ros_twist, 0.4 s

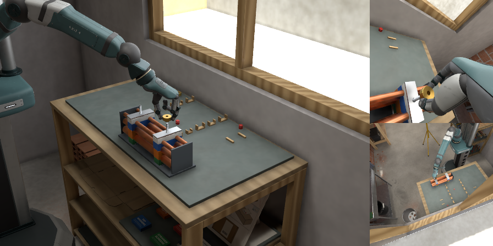R 576 491 188, 0 0 -100, 74 67 0, 14, tips 15 26 124, 15 65 125, 7 45 62. Base. Camera 1665 -190 853, -73 50 -47, 57 82 -1

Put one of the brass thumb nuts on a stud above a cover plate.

twist: {linear: {x: 0.000, y: 0.000, z: -0.007}, angular: {x: -0.01, y: 0.02, z: -0.02}}
gripper: {position: 0.000}
thumb: {thumb_x: 0.000, thumb_y: 0.000, thumb_z: 0.000}
index: {index_x: 0.000, index_y: 0.000, index_z: 0.000}
middle: {middle_x: 0.000, middle_y: 0.000, middle_z: 0.000}
cmd_vel: {linear: {x: 0.000, y: 0.000}, angular: {z: 0.000}}
